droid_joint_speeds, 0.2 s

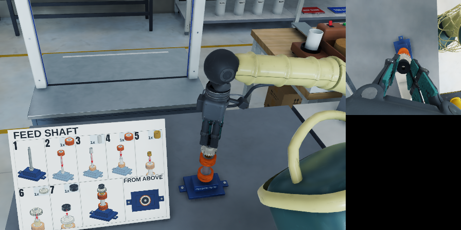R joints 128 61 80 126 -61 -99 -148, 522 -248 220, 0 0 -100, -55 83 0, 28. Torso joints 493. Base. Camera 42 306 850, 60 -51 -61, -62 -78 4

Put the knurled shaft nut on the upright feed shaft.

[-0.03, 0.01, -0.04, 0.03, -0.05, 0.04, 0.00, 0.82, 0.000, 0.000, 0.000, 0.00]
